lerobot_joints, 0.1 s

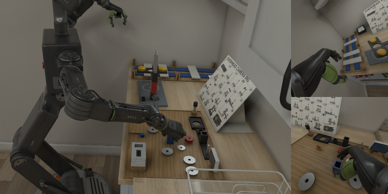R joints 88 91 -110 104 93 -23 34, 455 -409 935, 13 49 -86, 96 -27 0, 47, tips 15 16 124, 24 78 125, 6 78 125, -10 40 67, -22 39 60. L joints 109 86 -60 123 87 -94 38, 372 377 1248, 17 2 -98, -98 -8 -17, 60, tips 15 -10 124, 24 -84 126, 6 -85 126, -10 -40 66, -21 -39 59. Torso joints 452. Base. Camera 5 -1378 1667, 28 84 -46, 96 -28 5
{"right_j1.pos": 88.2, "right_j2.pos": 90.6, "right_j3.pos": -109.8, "right_j4.pos": 103.8, "right_j5.pos": 92.5, "right_j6.pos": -23.0, "right_j7.pos": 34.2, "right_grip.pos": 49, "right_thumb_x.pos": 15.2, "right_thumb_y.pos": 16.3, "right_thumb_z.pos": 124.1, "right_index_x.pos": 23.7, "right_index_y.pos": 77.8, "right_index_z.pos": 125.3, "right_middle_x.pos": 6.3, "right_middle_y.pos": 77.9, "right_middle_z.pos": 125.1, "right_ring_x.pos": -9.8, "right_ring_y.pos": 40.0, "right_ring_z.pos": 66.6, "right_little_x.pos": -21.5, "right_little_y.pos": 39.3, "right_little_z.pos": 60.0, "left_j1.pos": 108.8, "left_j2.pos": 86.4, "left_j3.pos": -60.2, "left_j4.pos": 122.5, "left_j5.pos": 86.6, "left_j6.pos": -94.5, "left_j7.pos": 38.4, "left_grip.pos": 62, "left_thumb_x.pos": 15.2, "left_thumb_y.pos": -9.7, "left_thumb_z.pos": 124.5, "left_index_x.pos": 24.1, "left_index_y.pos": -84.2, "left_index_z.pos": 125.9, "left_middle_x.pos": 6.0, "left_middle_y.pos": -84.7, "left_middle_z.pos": 125.8, "left_ring_x.pos": -9.6, "left_ring_y.pos": -39.9, "left_ring_z.pos": 65.9, "left_little_x.pos": -21.1, "left_little_y.pos": -38.8, "left_little_z.pos": 59.3, "t1.pos": 452.2, "forward.pos": 0.0, "left.pos": 0.0, "turn_left.pos": 0.0}

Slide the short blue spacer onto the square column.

{"right_j1.pos": 86.6, "right_j2.pos": 89.8, "right_j3.pos": -110.7, "right_j4.pos": 103.2, "right_j5.pos": 91.1, "right_j6.pos": -20.5, "right_j7.pos": 35.6, "right_grip.pos": 49, "right_thumb_x.pos": 15.4, "right_thumb_y.pos": 16.4, "right_thumb_z.pos": 124.2, "right_index_x.pos": 24.4, "right_index_y.pos": 77.6, "right_index_z.pos": 125.6, "right_middle_x.pos": 6.3, "right_middle_y.pos": 77.9, "right_middle_z.pos": 125.0, "right_ring_x.pos": -9.8, "right_ring_y.pos": 40.0, "right_ring_z.pos": 66.7, "right_little_x.pos": -21.3, "right_little_y.pos": 39.3, "right_little_z.pos": 60.0, "left_j1.pos": 108.8, "left_j2.pos": 86.4, "left_j3.pos": -60.2, "left_j4.pos": 122.5, "left_j5.pos": 86.6, "left_j6.pos": -94.5, "left_j7.pos": 38.4, "left_grip.pos": 62, "left_thumb_x.pos": 15.1, "left_thumb_y.pos": -9.9, "left_thumb_z.pos": 124.5, "left_index_x.pos": 24.1, "left_index_y.pos": -84.6, "left_index_z.pos": 125.8, "left_middle_x.pos": 5.9, "left_middle_y.pos": -85.2, "left_middle_z.pos": 125.8, "left_ring_x.pos": -9.6, "left_ring_y.pos": -40.3, "left_ring_z.pos": 65.8, "left_little_x.pos": -20.9, "left_little_y.pos": -39.0, "left_little_z.pos": 58.6, "t1.pos": 452.2, "forward.pos": 0.0, "left.pos": 0.0, "turn_left.pos": 0.0}
